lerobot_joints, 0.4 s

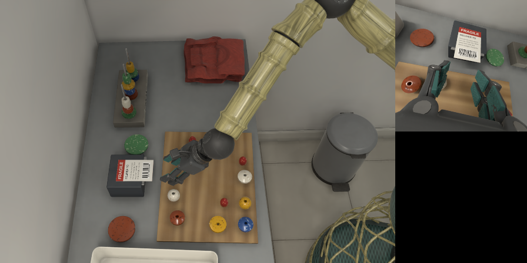R joints 124 13 44 98 -102 -43 88, 882 31 109, 61 4 -79, 7 -100 1, 58. Torso joints 583. Base. Camera 688 596 1234, 10 -54 -84, -98 -18 -1
{"j1.pos": 124.3, "j2.pos": 12.8, "j3.pos": 44.5, "j4.pos": 97.5, "j5.pos": -102.3, "j6.pos": -42.9, "j7.pos": 88.1, "grip.pos": 52, "t1.pos": 583.4, "forward.pos": 0.0, "left.pos": 0.0, "turn_left.pos": 0.0}

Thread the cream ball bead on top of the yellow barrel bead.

{"j1.pos": 124.1, "j2.pos": 9.5, "j3.pos": 45.1, "j4.pos": 98.7, "j5.pos": -104.0, "j6.pos": -43.6, "j7.pos": 92.8, "grip.pos": 52, "t1.pos": 583.5, "forward.pos": 0.2, "left.pos": 0.0, "turn_left.pos": 0.0}
